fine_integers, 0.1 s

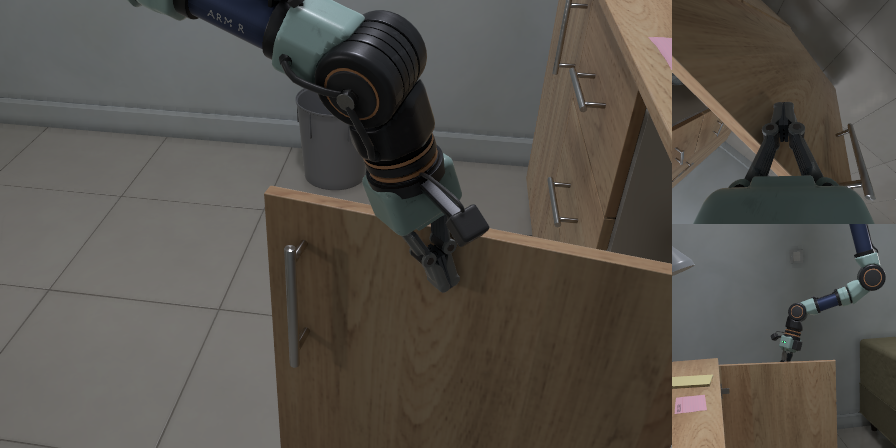R 249 -18 736, 31 12 -94, -74 -59 -32, 0. Base. Camera 234 -574 1174, -13 81 -57, 99 16 0
24900,-1815,73641,-25741,12697,-3382,0,0,0,0

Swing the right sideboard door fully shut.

25626,1753,73441,-25623,12658,-3399,0,-11,1,1
